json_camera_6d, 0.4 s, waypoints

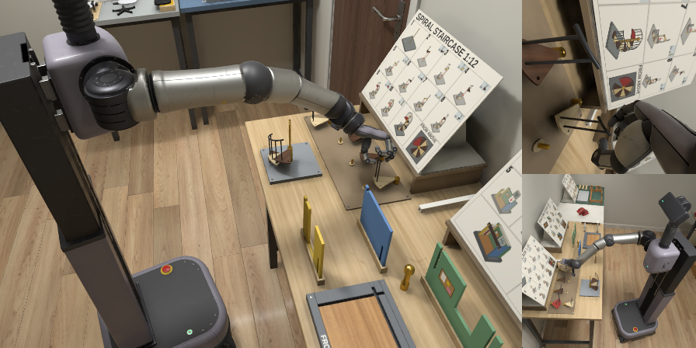R 319 -27 1141, 19 98 7, 98 -18 -12, 12, tips 14 22 90, 14 56 92, 6 36 62, -8 34 55. Base. Camera 856, -5 -74 -67
{"arm": {"position": [0.319, -0.027, 1.141], "rotation": [0.105, -0.087, 0.991, 0.976, -0.184, -0.120], "gripper": 0.012, "thumb": [0.014, 0.022, 0.090], "index": [0.014, 0.056, 0.092], "middle": [0.006, 0.036, 0.062], "ring": [-0.008, 0.034, 0.055]}, "base": [0.000, 0.000, 0.000]}

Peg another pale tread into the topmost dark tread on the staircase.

{"arm": {"position": [0.319, -0.024, 1.144], "rotation": [0.105, -0.087, 0.991, 0.975, -0.186, -0.120], "gripper": 0.007, "thumb": [0.015, 0.027, 0.090], "index": [0.015, 0.052, 0.092], "middle": [0.006, 0.036, 0.062], "ring": [-0.008, 0.034, 0.055]}, "base": [0.000, 0.000, 0.000]}
